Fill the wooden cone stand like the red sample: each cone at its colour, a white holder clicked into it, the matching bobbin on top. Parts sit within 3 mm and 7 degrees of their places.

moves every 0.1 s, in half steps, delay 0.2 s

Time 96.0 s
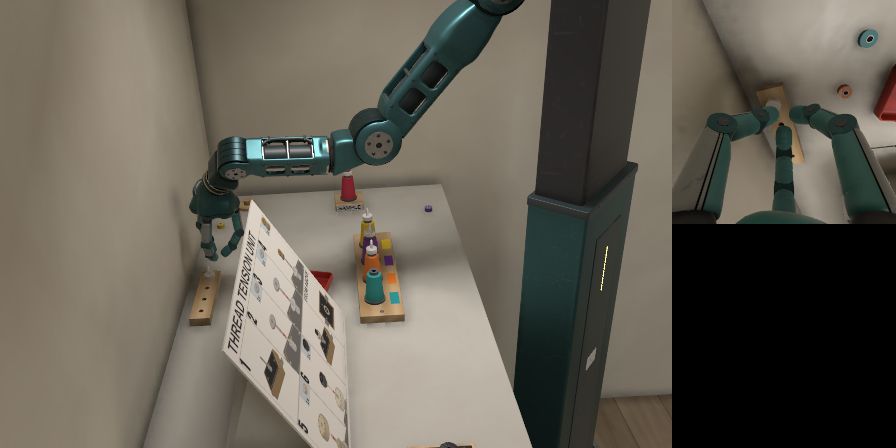C529 R424690565490600500571507430014t500485652i513508653m486508652e508628561

hold
R500500502
hold
R494508501
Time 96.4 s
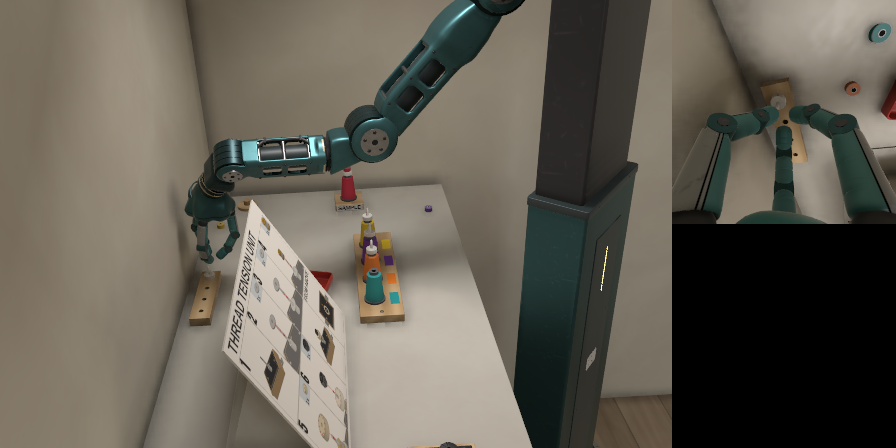C529 R424690564490599500572507431014t500485652i513508653m486508652e507628561

R488516502
R486524502
R486532500
R490530500
R496522501
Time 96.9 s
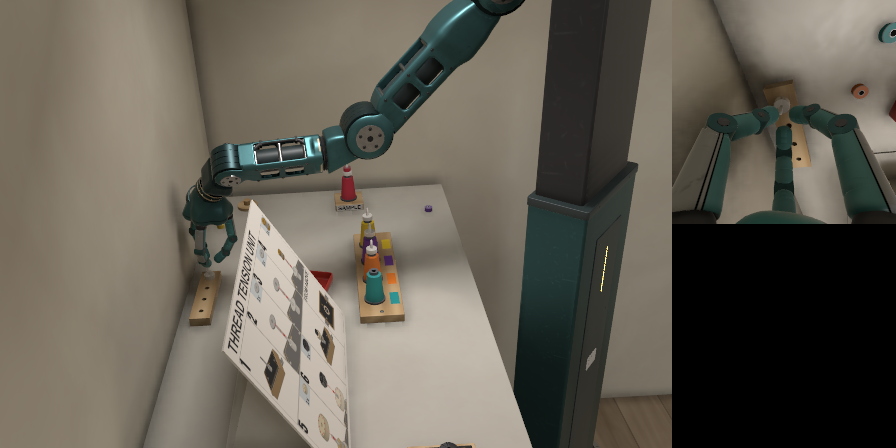C529 R421694565490599500572507431014t500485652i513508653m486508652e503624561

R500512500
hold
hold
Rt500501500i498499500m501499500
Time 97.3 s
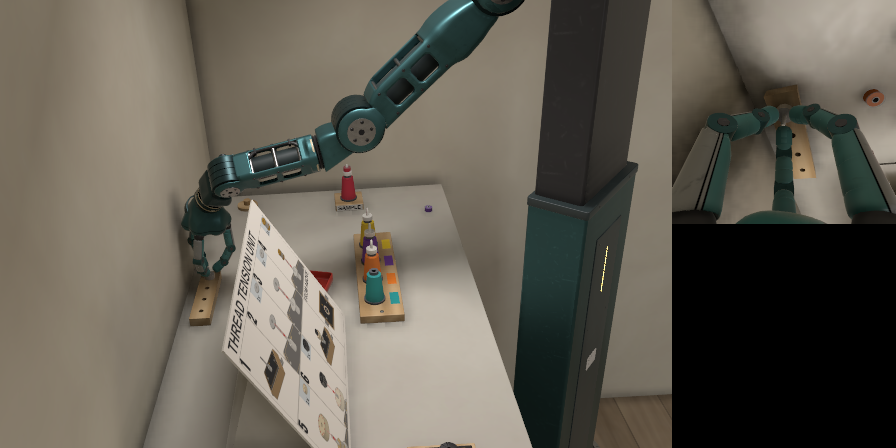C529 R420698565490599500572507431014t500485652i513508653m486508652e501622561

Rt500504500i495497500m504498500
hold
R500502500t500504500i495497499m504498500
Rt500504500i495497499m504498500
